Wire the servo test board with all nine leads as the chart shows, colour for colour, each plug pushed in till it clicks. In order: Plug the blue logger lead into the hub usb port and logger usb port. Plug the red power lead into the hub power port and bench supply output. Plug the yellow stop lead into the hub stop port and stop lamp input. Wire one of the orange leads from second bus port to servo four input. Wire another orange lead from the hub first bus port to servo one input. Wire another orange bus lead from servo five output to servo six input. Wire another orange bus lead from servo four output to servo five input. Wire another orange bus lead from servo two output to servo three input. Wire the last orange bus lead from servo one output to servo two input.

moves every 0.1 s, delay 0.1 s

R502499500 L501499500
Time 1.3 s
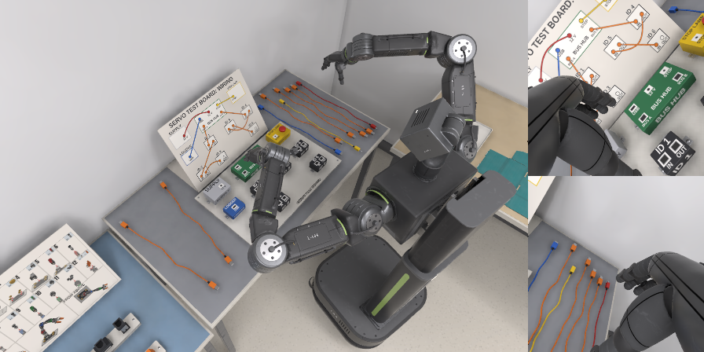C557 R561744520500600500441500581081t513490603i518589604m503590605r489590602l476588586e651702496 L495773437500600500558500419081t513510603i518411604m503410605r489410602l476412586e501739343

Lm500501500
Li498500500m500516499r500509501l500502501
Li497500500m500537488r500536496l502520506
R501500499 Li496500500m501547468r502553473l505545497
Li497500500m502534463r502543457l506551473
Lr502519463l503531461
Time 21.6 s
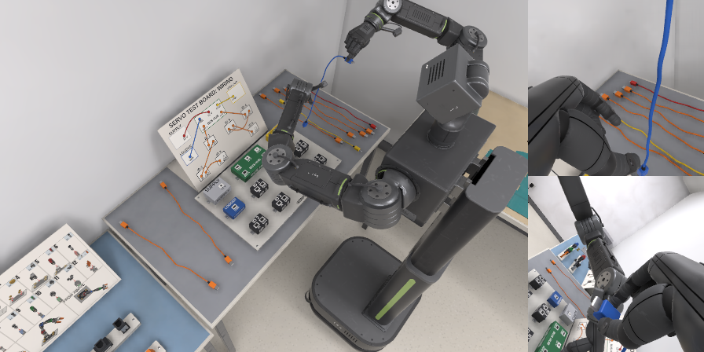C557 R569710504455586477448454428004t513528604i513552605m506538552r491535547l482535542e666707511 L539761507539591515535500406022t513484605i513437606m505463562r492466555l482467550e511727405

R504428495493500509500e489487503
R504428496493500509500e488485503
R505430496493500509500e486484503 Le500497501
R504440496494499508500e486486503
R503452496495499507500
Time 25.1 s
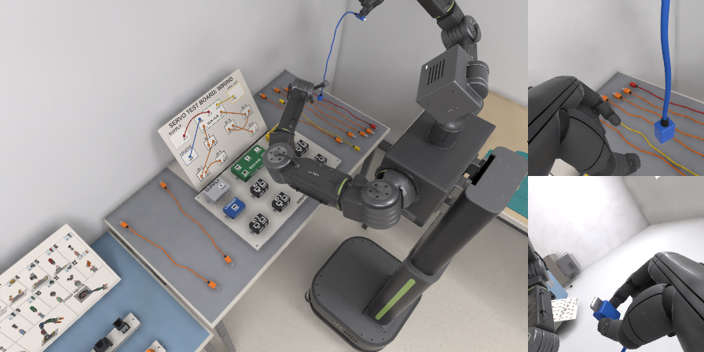C557 R571671502442574466458437435005t513527604i513551605m506538552r491536547l482535542e658698513 L540761508539591515536500407022t513484605i513437606m505463562r492466555l482467550e511726406

hold
hold
hold
hold
hold
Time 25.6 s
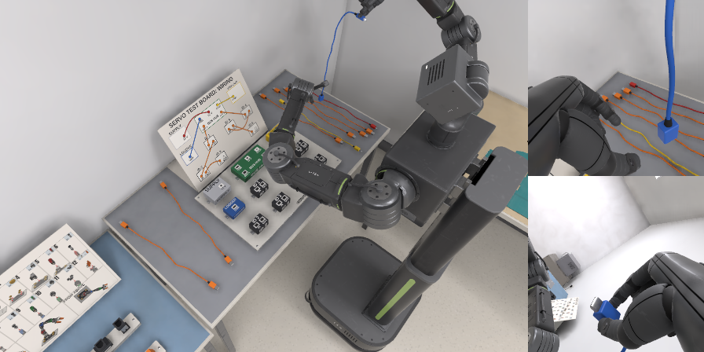C557 R571671502442574466458437435005t513527604i513551605m506538552r491536547l482535542e658698513 L540761508539591515536500407022t513484605i513437606m505463562r492466555l482467550e511726406

hold
hold
hold
hold
hold
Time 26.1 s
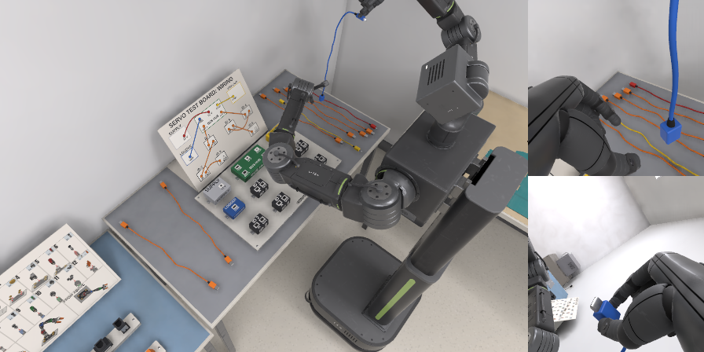C557 R571671502442574466458437435005t513527604i513551605m506538552r491536547l482535542e658698513 L540761508539591515536500407022t513484605i513437606m505463562r492466555l482467550e511726406

L503499498500498501500t500498500i500502500
L506499497499496501500
R500499498 L512499496498494503500t500499500i500501500
L516499495497492504500
L519500498497493504500
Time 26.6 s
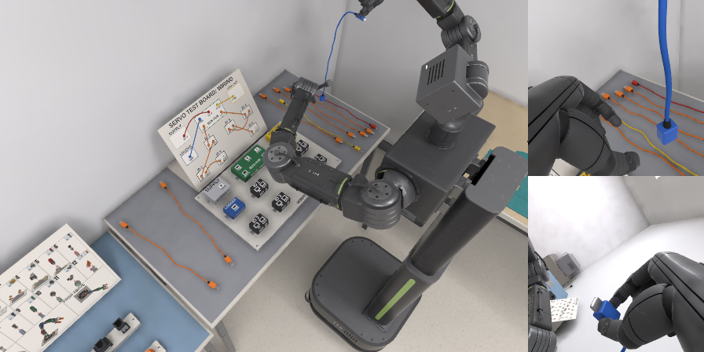C557 R571671502442574466458437435005t513527604i513551605m506538552r491536547l482535542e658698513 L542761507537592516540500408019t513483605i513438606m505463562r492466555l482467550e511726406

L520499501497495502500
L519499504
L517499505
L514500504
L510500503
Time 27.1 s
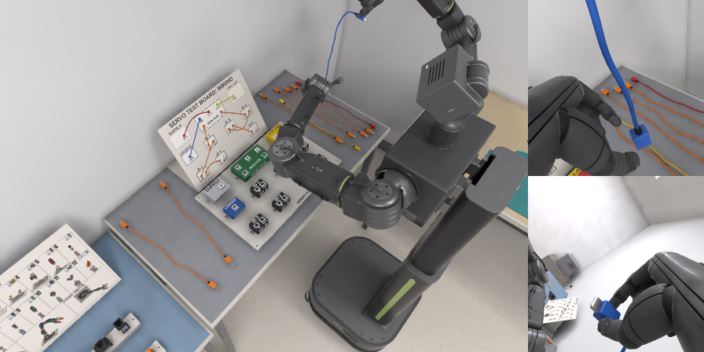C557 R571671502442574466458437435005t513527604i513551605m506538552r491536547l482535542e658698513 L549761509534593515545498411020t513483605i513438606m505463562r492466555l482467550e515725411

hold
hold
hold
hold
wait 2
L503499498
